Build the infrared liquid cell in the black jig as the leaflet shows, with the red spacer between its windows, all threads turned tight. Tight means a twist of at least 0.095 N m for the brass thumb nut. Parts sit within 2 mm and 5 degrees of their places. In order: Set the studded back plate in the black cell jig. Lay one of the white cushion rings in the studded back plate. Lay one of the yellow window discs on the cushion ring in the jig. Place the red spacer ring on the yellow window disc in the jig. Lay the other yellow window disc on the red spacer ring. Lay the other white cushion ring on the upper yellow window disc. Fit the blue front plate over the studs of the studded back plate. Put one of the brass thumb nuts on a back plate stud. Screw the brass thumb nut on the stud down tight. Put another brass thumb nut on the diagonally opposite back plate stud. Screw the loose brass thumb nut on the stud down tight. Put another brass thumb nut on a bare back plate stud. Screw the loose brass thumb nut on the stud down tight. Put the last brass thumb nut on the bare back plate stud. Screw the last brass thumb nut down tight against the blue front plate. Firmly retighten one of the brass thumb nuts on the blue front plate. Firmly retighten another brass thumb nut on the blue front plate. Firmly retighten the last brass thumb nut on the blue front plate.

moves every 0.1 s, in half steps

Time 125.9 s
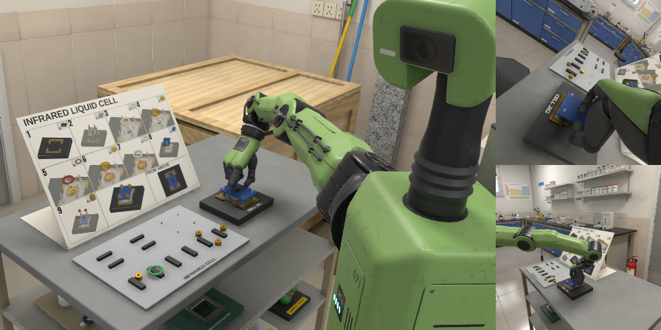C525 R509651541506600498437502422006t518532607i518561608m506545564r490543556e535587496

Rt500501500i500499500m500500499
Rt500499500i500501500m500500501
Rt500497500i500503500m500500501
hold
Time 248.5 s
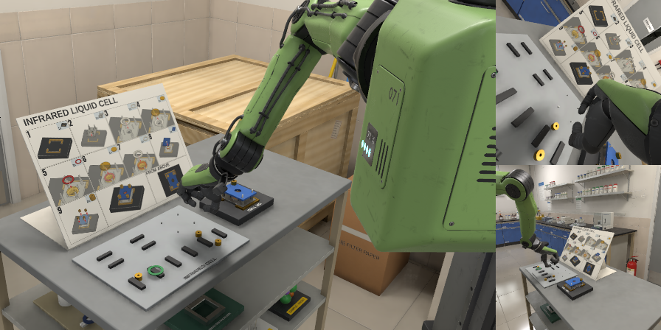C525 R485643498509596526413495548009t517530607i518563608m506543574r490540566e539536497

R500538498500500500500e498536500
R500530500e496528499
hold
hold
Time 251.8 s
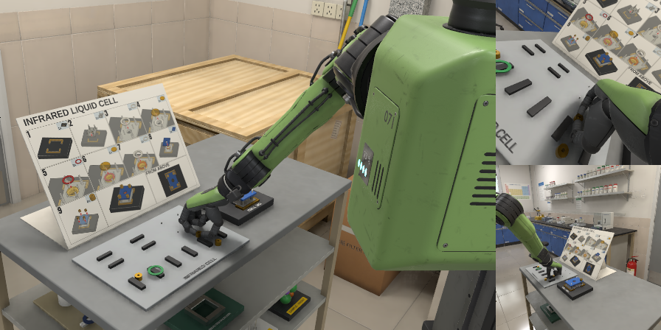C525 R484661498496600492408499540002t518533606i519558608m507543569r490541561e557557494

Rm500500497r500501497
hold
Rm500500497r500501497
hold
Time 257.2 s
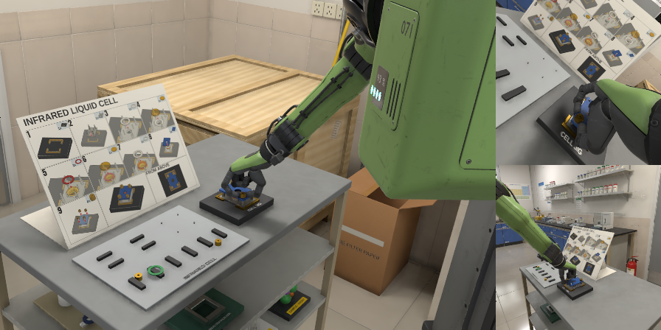C525 R509650529500600500409500542004t508533606i529560608m507544567r490542560e565545489

Rt501505499i499494499
Rt505508499i496492498
Rt506506499i496493498
Rm500500501
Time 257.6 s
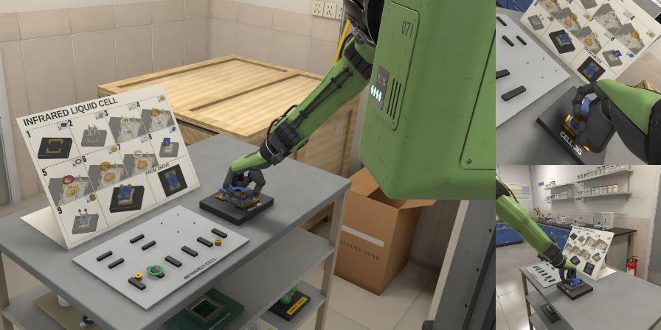C525 R509650529500600500409500542000t509537606i527556608m507544569r490542561e565545489

Rt505504498i496496497
Rt506504498i496496497
Rt506504498i495496497r500500501
Rt507504497
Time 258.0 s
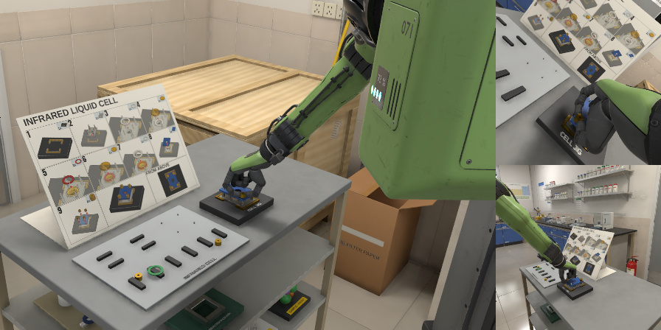C525 R509650529500600500409500542001t513535607i524558608m507544569r490542561e565545489

Rt507505497i496495497
Rt506505497i496495497
Rt505506497
Rt502500500i498500500
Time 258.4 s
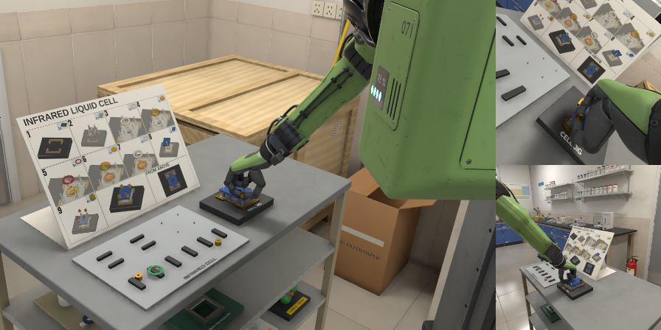C525 R509650529500600500409500542002t518534606i518558608m507544569r490542562e565545489

Rt502499500i500502500
Rt501498500i499505500
Rt500498499i501504499
Rt495499499i505502499
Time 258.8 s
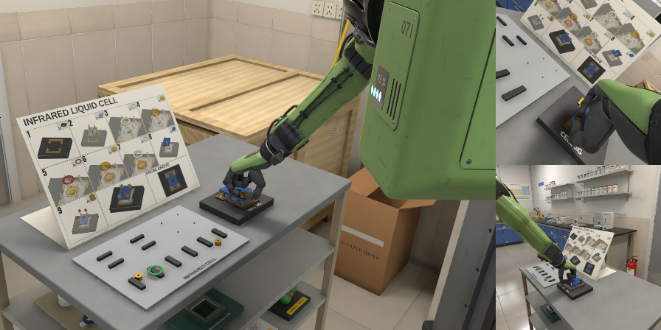C525 R509650529500600500409500542007t519532606i519563608m507544569r490542562e565545489

Rt491501500i509498500
Rt489502500i510496500
Rt493503500i506496500
Rt498504499i501495499
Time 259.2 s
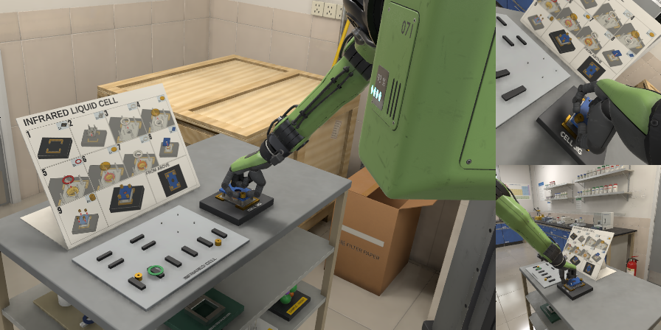C525 R509650529500600500409500542003t508534606i529559608m507544569r490542562e565545489

Rt503507499i496493498
Rt505508499i495492498
Rt505505499
hold
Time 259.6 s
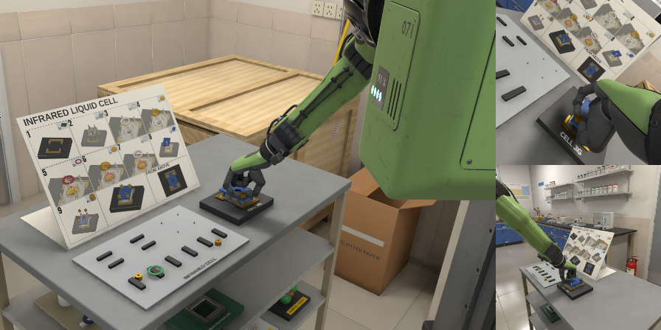C525 R509650529500600500409500542000t509537607i527556608m507544569r490542562e565545489

Rt506504498i496496497
Rt507504497
Rt507504497i495496497
Rt507505497
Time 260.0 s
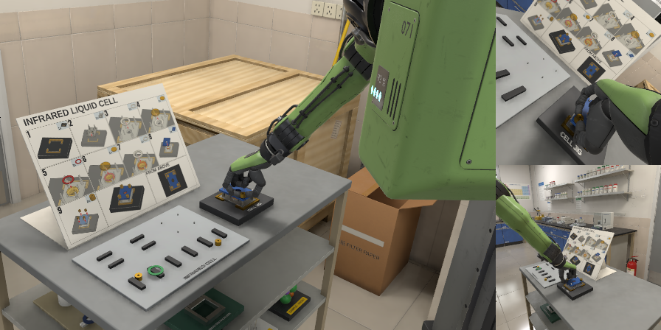C525 R509650529500600500409500542001t514535606i523558608m507544569r490542562e565545489

Rt506505497i496495497
Rt506505497
Rt505506497
Rt502499500i498501500
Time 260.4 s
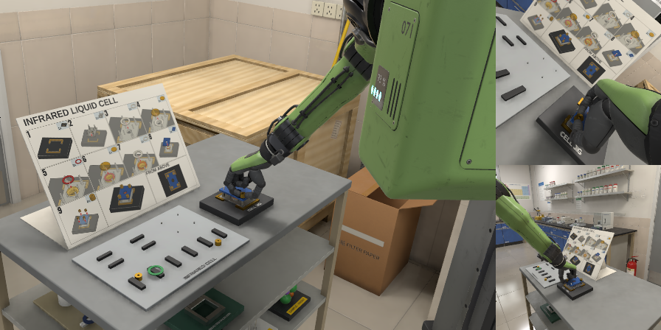C525 R509650529500600500409500542003t518534606i519558608m507544569r490542562e565545489

Rt502498500i499504500
Rt501498500i500505500
Rt497499499i503503499
Rt492500500i507500500
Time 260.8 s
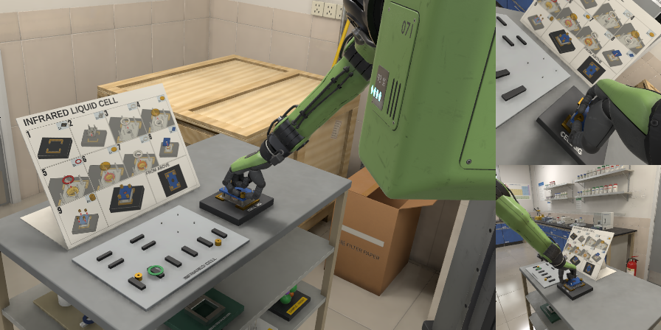C525 R509650529500600500409500542007t518532606i520563608m507544569r490542562e565545489

Rt489501500i510497500
Rt490502500i508496500
Rt496504500i503495500
Rt502506499i498493499
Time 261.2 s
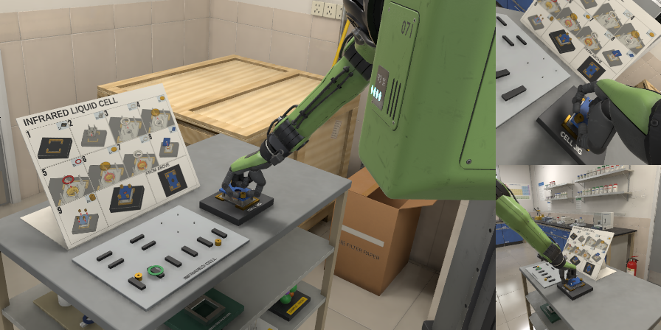C525 R509650529500600500409500542002t507535606i529558608m507544569r490542562e565545489

Rt505508498i495492497
Rt506506499
Rt505504499
Ri496496497
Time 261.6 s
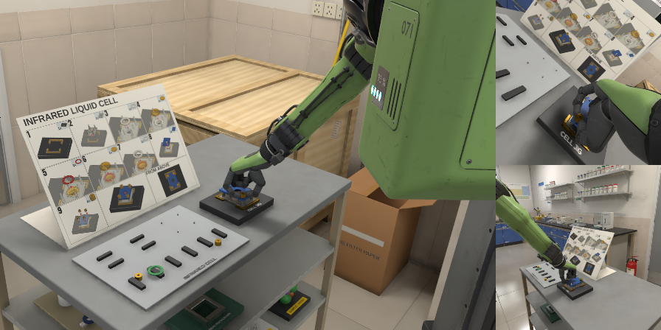C525 R509650529500600500409500542000t511537606i526556608m507544569r490542562e565545489

Rt505503498
Rt506503497i496496497
Rt507504497i496496497
Rt507504497i496496497
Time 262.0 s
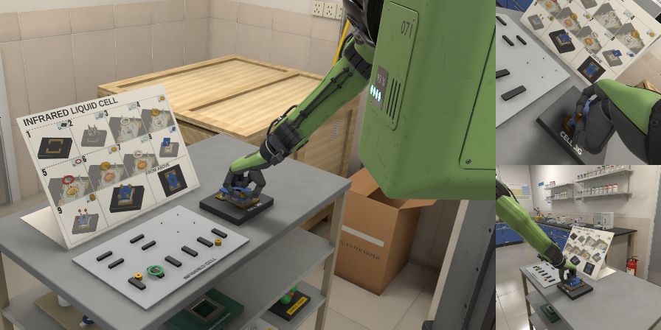C525 R509650529500600500409500542001t514535606i522558608m507544569r490542562e565545489

Ri497495497
Rt505505497
Rt503499500i499500500
Rt503498500i499503500
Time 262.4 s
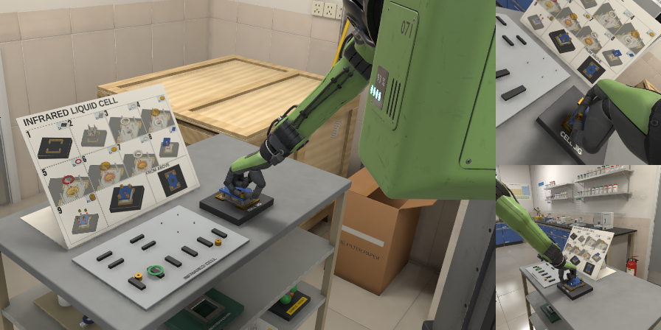C525 R509650529500600500409500542003t518534606i519559608m507544569r490542562e565545489

Rt502497500i499505500
Rt499498499i501504499
Rt494499500i506501500
Rt490501500i509498500
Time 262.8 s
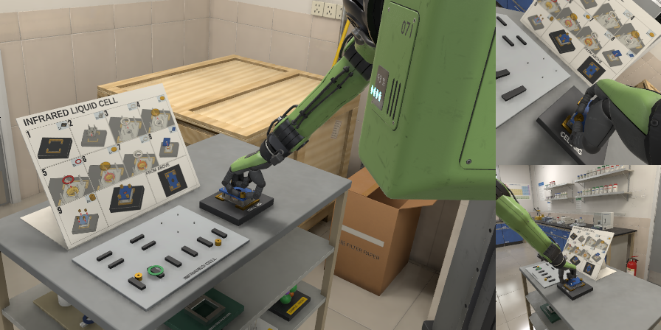C525 R509650529500600500409500542007t516531606i522563608m507544569r490542562e565545489

Rt489502500i509496500
Rt493503500i505495500
Rt499505500i500494499
Rt504508499i496492498
